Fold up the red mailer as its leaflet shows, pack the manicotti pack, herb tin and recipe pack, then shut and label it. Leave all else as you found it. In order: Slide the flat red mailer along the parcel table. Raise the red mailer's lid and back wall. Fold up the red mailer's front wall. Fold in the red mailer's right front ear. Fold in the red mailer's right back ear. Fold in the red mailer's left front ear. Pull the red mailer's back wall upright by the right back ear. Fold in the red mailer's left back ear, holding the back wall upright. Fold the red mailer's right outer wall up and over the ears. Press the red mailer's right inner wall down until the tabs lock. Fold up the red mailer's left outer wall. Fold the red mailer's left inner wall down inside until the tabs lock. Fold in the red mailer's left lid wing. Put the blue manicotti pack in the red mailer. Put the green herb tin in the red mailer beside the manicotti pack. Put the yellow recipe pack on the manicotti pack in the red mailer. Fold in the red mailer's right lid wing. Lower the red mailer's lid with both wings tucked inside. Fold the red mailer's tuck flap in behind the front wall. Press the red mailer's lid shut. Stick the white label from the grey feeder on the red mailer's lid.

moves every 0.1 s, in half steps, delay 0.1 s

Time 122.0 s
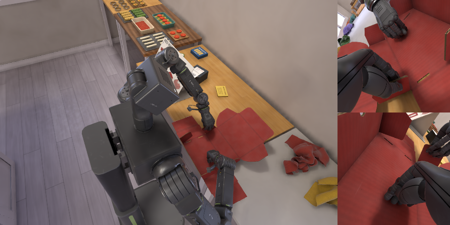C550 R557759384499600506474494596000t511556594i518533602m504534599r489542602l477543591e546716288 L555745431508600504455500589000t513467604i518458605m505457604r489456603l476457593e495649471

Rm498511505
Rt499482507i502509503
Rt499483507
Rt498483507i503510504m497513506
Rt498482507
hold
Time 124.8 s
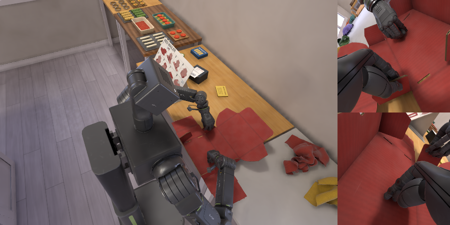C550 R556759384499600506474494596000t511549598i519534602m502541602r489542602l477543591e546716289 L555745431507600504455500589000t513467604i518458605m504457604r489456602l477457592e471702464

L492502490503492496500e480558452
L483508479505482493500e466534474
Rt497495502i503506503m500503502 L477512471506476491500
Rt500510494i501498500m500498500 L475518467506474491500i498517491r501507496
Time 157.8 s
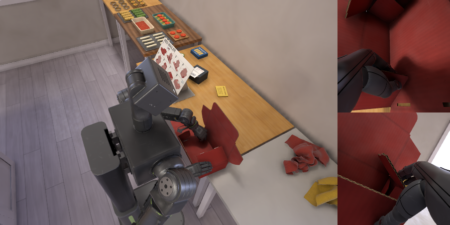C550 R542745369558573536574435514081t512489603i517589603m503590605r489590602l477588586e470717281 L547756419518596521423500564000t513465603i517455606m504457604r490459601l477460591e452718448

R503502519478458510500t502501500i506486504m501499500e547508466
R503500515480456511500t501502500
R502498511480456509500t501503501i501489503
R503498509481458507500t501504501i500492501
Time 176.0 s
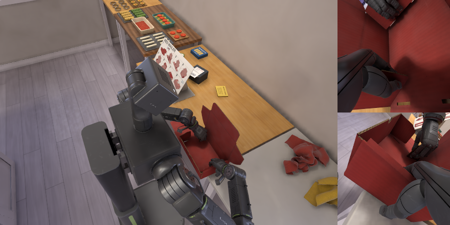C550 R561756368498600505462495592051t513510605i518573605m504574605r489574603l477573592e559696275 L547756418518596521423501564000t513465603i517455606m504457604r490459601l477460591e452719448

Ri499497500m500496500l500501499
Rt500503500i499499500m500499500r500499500l500500499
Rt500506500i499500500m499500500r500500501l499499499
Rl499500499
Rt500505500i500499500l499505499
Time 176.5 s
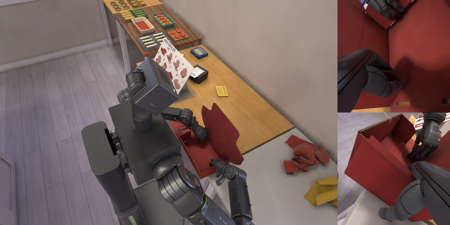C550 R561756368498600505461494592051t513512604i518575605m503575605r489574603l478570593e559696275 L547756418518596520423501564000t513465603i517455606m504457604r490459601l477460591e452719448

Rt500504500i500499500m500499500r500501500
Rm500499500
Rt500503500m500499500
Rt500503500m500499500r500501500
Rm500499500
Rt499502500m500499500
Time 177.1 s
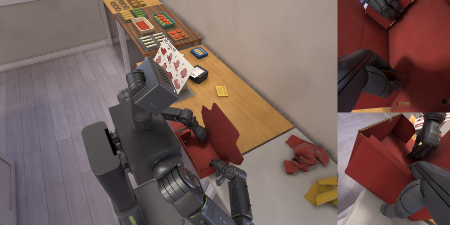C550 R561756367498600505462494592046t513518604i518576605m503576605r489576603l477575592e559696275 L547756418518596521423500564000t513465603i517455606m504457604r490459601l477460591e452719448

Rt499502500m500499500
Rr500501500
Rt500502500m500499500
Rt500502500i500498500
Rt500502500
Rt500502500m500499500r500501500
hold
Rt500502500
Rt500499500
Rt501507498i499492500m500497500
Rt502520493i499484500m500493500r500498500l500499500
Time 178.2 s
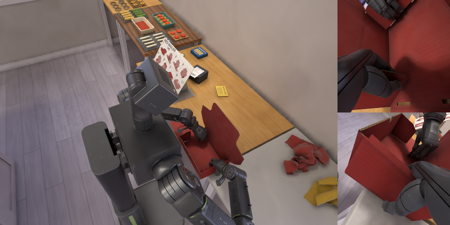C550 R561756367498600505462494592041t513522604i518576605m504577605r489578603l477575592e559696275 L547756418518596521423500564000t513465603i517455606m504457604r490459601l477460591e452719448

Rt504533485i499477498m500488499r500496500
Rt504529484i499476497m500488499r500495500l500499500
Rt504528484i499475495m500488498r500495500
Rr500495500
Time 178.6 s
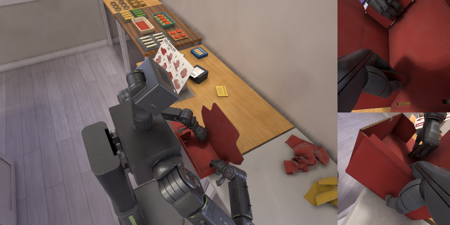C550 R561756367498600505462495592025t514533601i517570605m504571605r489573603l478571593e559696275 L547756418518596521423500564000t513465603i517455606m504457604r490459601l477460591e452719448

Rt504527485i500475495m500488498r500494499
Rt504528484r500495499
Rr500495499
Rt504529483r500495500
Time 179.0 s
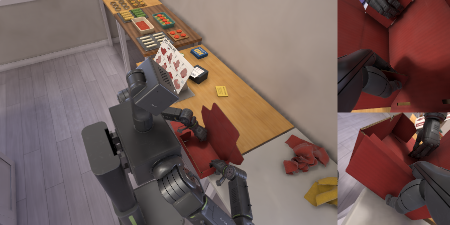C550 R561756367499600505461495592022t514534601i518567605m504568605r489568602l478570593e559696275 L547756418518596521423500564000t513465603i517455606m504457604r490459601l477460591e452719448

R500502502
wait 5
R500500502
R500498502
R500496502
R500494502
hold
hold
hold
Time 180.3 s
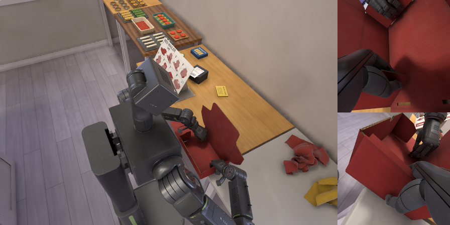C550 R561756367499600505462495592021t514534602i518567605m504568605r489568602l478572593e559696275 L547756418518596521423500564000t513465603i517455606m504457604r490459601l477460591e452719448

R500498502t503523488i499483496m500493498
R500500502t501508497i499494500m500498500r500499500l500501500
R500502502t500499500i500501500m500501500r500501500
R500502500i500501500m500501500r500502500
Rt499500500i499496499m500498499r500499500l499501499
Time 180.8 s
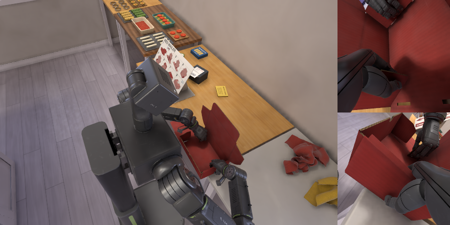C550 R561756367499600505462495592026t514531603i518569606m504570605r489569602l478572592e559696275 L547756418518596521423500564000t513465603i517455606m504457604r490459601l477460591e452719448

Rt501516494i499486498m500492499r500497500l499495499
Rt503529485i499478496m500488498r500495499l499492499
R500502500t505533480i499477495m500488497r500494499
Rr500494499l500497499
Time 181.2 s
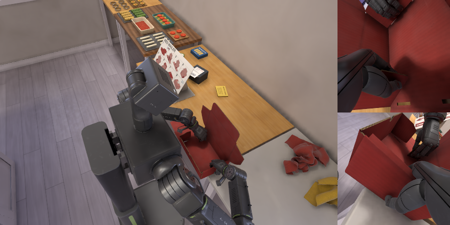C550 R561756367499600505462495592018t514534602i518563605m503565605r489566602l477566592e559696275 L547756418518596521423500564000t513465603i517455606m504457604r490459601l477460591e452719448

Rt505531481m500492498r500495500l500498500
Rr500495500
Ri500483495
Rt505531480r500496499
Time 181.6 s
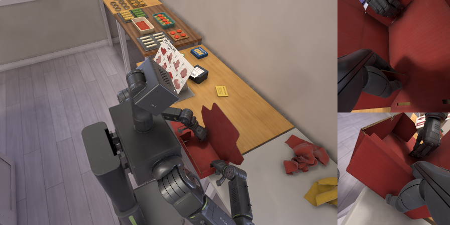C550 R561756367499600504461496592014t514535602i517561605m503562604r489562602l477563592e559696275 L547756418518596521423500564000t513465603i517455606m504457604r490459601l477460591e452719448

Rr501495499
R497502504
Rm500495499
hold
R497500504
R497496504
R497494504r500496499
R497492504
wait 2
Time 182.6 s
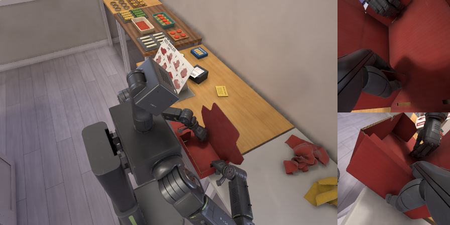C550 R561756367499600504461496592013t514535602i518560605m503562605r490561602l477563592e559696275 L547756418518596521423500564000t513465603i517455606m504457604r490459601l477460591e452719448

hold
R497498504t503524486i500488497m500496499r500497499
Rt501509496i500496499m500499499r500499500
R497500504t500499500i500501500m500501500r500501500l500501500
R497502504t500499500i500501500m500501500r500501500l500502500
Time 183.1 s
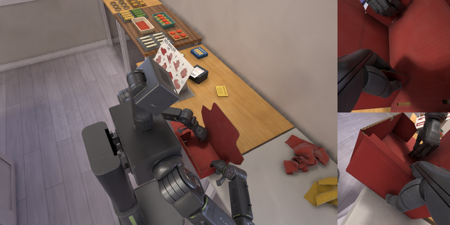C550 R561756367499600504461496592016t514534603i518561605m503563605r490562602l477563592e559696275 L547756418518596521423500564000t513465603i517455606m504457604r490459601l477460591e452719448

Rt500499500i500501500m500501500r500502500l500503500
Ri500501500m500502500l500502500
Rt500501499l500499500
Rt500501500i499497500m500499500r500497500l500497500
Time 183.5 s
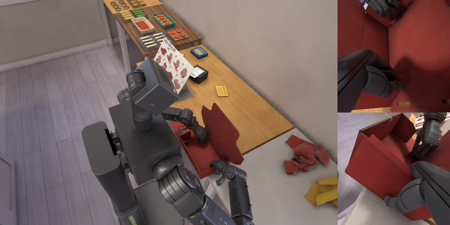C550 R561756367499600505462495592021t514531603i518564605m503565605r489565602l477565592e559696275 L547756418518596521423500564000t513465603i517455606m504457604r490459601l477460591e452719448

Rt501516494i499488498m500493499r500494500l500495500
Rt504529485i499480495m500489498r500495499
Rt505533480i500479494m500489497r500495499
Rt505532480m500492498r500495499
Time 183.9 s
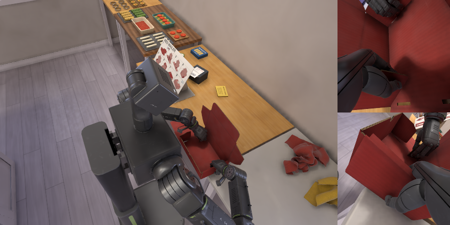C550 R561756367499600505462495592011t513534602i517556604m503558604r489560602l476561592e559696275 L547756418518596521423500564000t513465603i517455606m504457604r490459601l477460591e452719448

Rt505532480l501497500
Rt505532479i499487495r500497500
Rr500497500
Rl500499500
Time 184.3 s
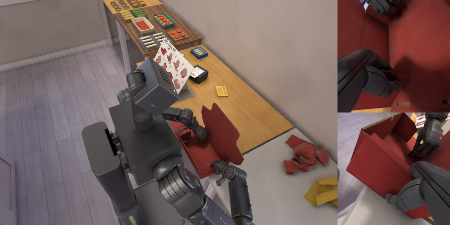C550 R562756367500600504461496592006t514536602i518553604m503555603r489556601l477558592e559696275 L547756418518596521423500564000t513465603i517455606m504457604r490459601l477460591e452719448

Rr500497499
Rr501496499
R497502504
hold
R497498506
R497496506
R497494506t504531479
R497490506r500497499
R497490506504502503500
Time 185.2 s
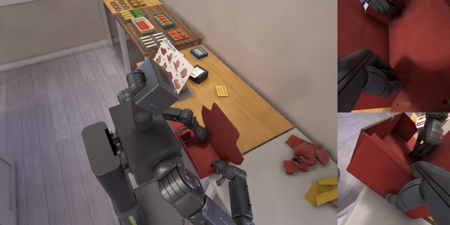C550 R562756367499600504461497592006t514536602i518553604m503555603r490555601l477558592e559696275 L547756418518596521423500564000t513465603i517455606m504457604r490459601l477460591e452719448

hold
Rl500498500
Ri500488496
hold
Rr500496499l500501500
hold
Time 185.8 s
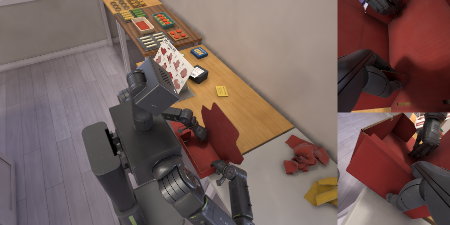C550 R561756367499600504462496592006t514536602i518553604m503555603r490555601l477557592e559696274 L547756418518596521423500564000t513465603i517455606m504457604r490459601l478460591e452719448

R497496506 Lt504472485i499519491m500507497r500502499
R497502506504500503500l501499500 L489514506497506506500t501490496i500507498m500502499r500501500
R497508506m501498500 L484510511495510507500t500501500i500499500m500499500r500499500l500499500
R497512506506500503500 L479506515492514509500t500501500m500499500r500498500l500498500
R497516506r500496499 L479500517492514509500t500501500i500498500m500498500r500498500
R495518503504502503500i499489496l499500500 L481492517493516507500t501501500i500497500m500498500r500498500l500498500
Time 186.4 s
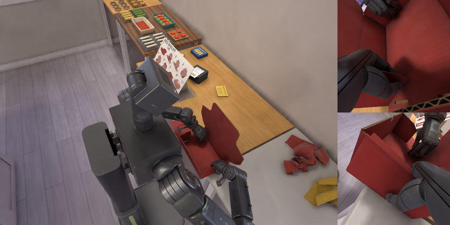C550 R561757367499600505461495592005t514536602i518552604m504554604r490554601l477556592e558696274 L545757420515597517427500568001t512468604i517454606m504455604r490457601l477459591e451716451

Rt505531480i499487494m500496498 L483490517493516507500t501504499i500493499m500494500r500492500l499492501
Rr500498500 L484492520493518507500t501511500i500488499m500488501r500488500l500483500
L488496522492522509500t501519499i500485499m499483501r500486500l502475498
Rl501501500 L490498523492524509500t500519501i500483500m499482501r500485501l501478499
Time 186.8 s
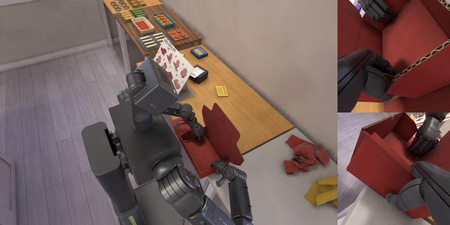C550 R561757367499600506462494592004t514536602i518552603m504553603r489553601l476556592e558696274 L541755422513599512434500575017t513475604i517445605m504447604r490447601l477447592e451712456

Rr500499500 L490500523492524509500t499518500i500483500m499481500r500484501l500483500
Rr501500500 L490500523495524507500t499512500i500487500m500487500r500486501
Rl500499500 L488494522495524507500t500507500r500488500
L491464519l500497499
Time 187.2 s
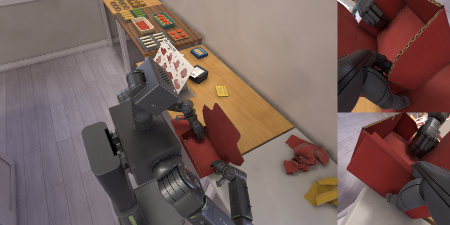C550 R561757367499600506462494592004t514536602i519552603m504553603r490554602l477557592e558696274 L540755426509599506446500584056t512495604i517426605m504426605r490429603l477425592e453709459

Rt504530480r500498499 L489428514497508504500
Rl501501500 L490402510e500460535
L489398502498498500500t500495500i500503500m500503500r500503500l500503501e498446544
Rr500497499 L488426476487484492500t500493500m500501500r500505500l500504501e480460531
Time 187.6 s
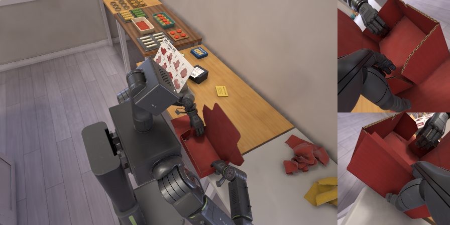C550 R561757367499600506462494592004t514536602i519552603m504553603r490554601l477556592e558696274 L538743428508600504451500587060t513497604i517425605m504425605r490424602l477423591e454703465

Rl500499500 L487458447474470485500t501480499i500510500m500505500e456488506
L485482422465458480500t500498500i500501500m500501500
L487488414461454477500i500501500m500502500l500502500
Rl500501500 L488490410459454477500l499498499
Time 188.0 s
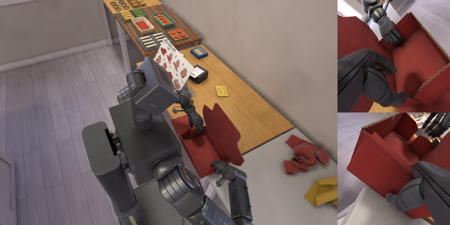C550 R561757367499600506462494592004t514536602i519552603m504553603r490553601l476556592e558696274 L536735418517598493437516576044t513486604i517430605m504428605r490429602l478430593e445703464

L486490408461456477500e429562418
L488492396469464478500t500502500e434592370
L490494384479470482500e443608319
Rl501500500 L494496377486474487500e454602280
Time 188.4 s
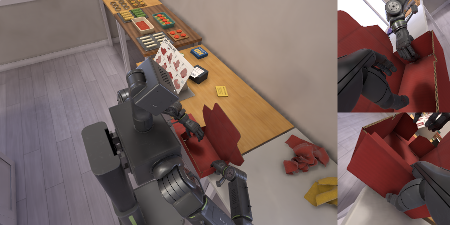C550 R561757367499600506462494592004t514536602i519552603m504553603r490553601l476557592e558696274 L535733401533592479425539553050t513491604i517429605m504429605r490429602l478431593e434717444

L494498375492478490500e458574257
Rl501499500 L496498375494480491500e461538265
L497504382495482491500e462504294
L502534411497486491500e466484350
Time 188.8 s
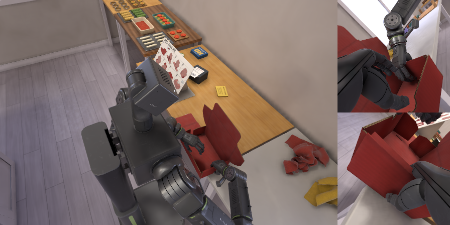C550 R561757367499600507462493592004t514536602i519552603m504553603r490553601l477556592e558696274 L534733378542588479421547540050t513492604i517429605m504429605r490429602l478430593e427726404

L508566446
R495520503501500504500l500501500 L519564485498496498500
R497524504 L525536507
R497526504 L522512512
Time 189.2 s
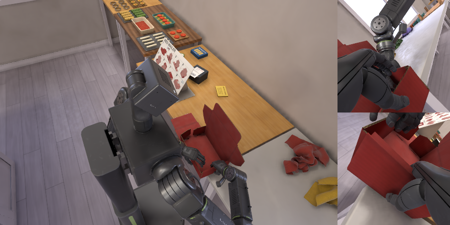C550 R561757367498600507462493592004t514536602i519552603m504553603r490554601l477556592e558696274 L536742369546587480421550535050t513492604i517429605m504429605r490429602l478430593e426725394

R495530503501500504500
R495530503501500504500l501500500 L507502505
L507500505
L509500508
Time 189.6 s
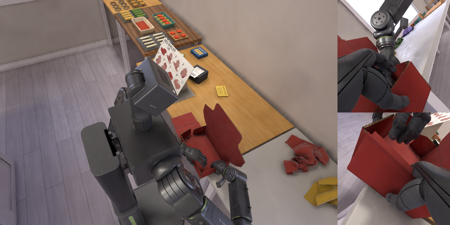C550 R562757367498600509462491592004t514536602i519552603m504553603r490553601l476556592e558697274 L538742370546587480421550535050t513492604i517429605m504429605r490429602l478430593e428726395

Rl500499500 L509500508
R495532503501500504500
R495534503503500505500t503524487i499490497m500498500
R495534503505500507500t501509496i499497499m500499500r500499500l501500500 Lt498499500
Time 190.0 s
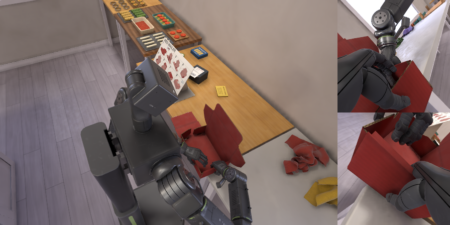C550 R562757367498600510462490592004t514536602i519552603m504553603r490553601l476556592e557697273 L539742370546587480421550535051t514493604i517429605m504429605r490429602l478430593e429726395

R497534504507500507500t500499500i500501500m500501500r500501500l501501500 L505502505t497499500
R497532504508500510500
R498530502508500510500 Lt497499500
R498528502r500499500 Lt496498500
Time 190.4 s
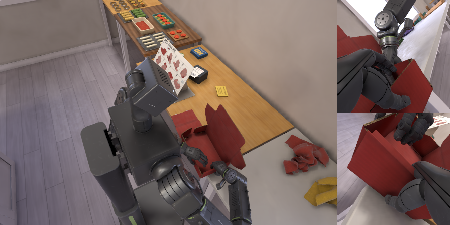C550 R561758367497599515462485591009t514532603i518553603m504554603r490554601l476556592e556697273 L539742371546587480421550535051t514493604i517429605m504429605r490429602l478430593e429726395

Rt499495501i499506502m499500502r500501501
Rt499501500i499503501m500503502r500500501l501499500 Ll499497499
R498522502t500505499i499501501m500502502 L502500502t496499500
R498514502t500503499l501500500 L494498499
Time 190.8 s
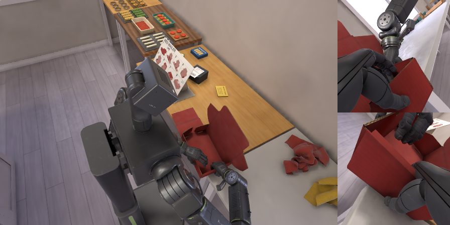C550 R561758367496598517462482591014t513530603i518557605m503555604r490554602l476556592e556697272 L539742371546587480421550535050t513492604i517429605m504429605r490429602l478430593e429726395

R496504501t500495500i500500501m500501500r500502500l501503500 L486490498t496502500i500497500m500498500r500497500l499494498
R496492501t500490501i500502501m500501500r500504500l501504500 L487458504502502502500t497509500i500491500m500492500r500491500l499489497e493496493
R498484502t500490501l501504500 L493428519503504505500t500515499i500486500m500487500r500488500l499486495e514506499
R498484502t500494501 L496432554506510511500t502516498i500485499m500484500r500488500l500488495e540520538
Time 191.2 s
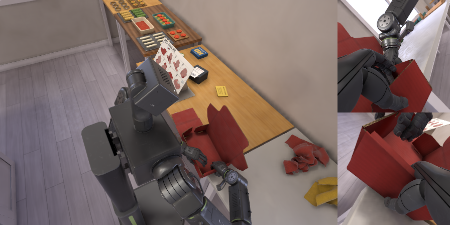C550 R561757367495599516462483591020t513525604i518557606m504557605r490557602l477558592e556697272 L537738371545587480420549535060t510497605i517424605m504424605r490423602l477425592e428726393

L496460589511518518500t503511499r500492500l500493497e556526585
L496486615516524523500r500493500l500494497e563522623
Rt500502500 L496496625516526525500e564510643
L498500628516524525500e559488671
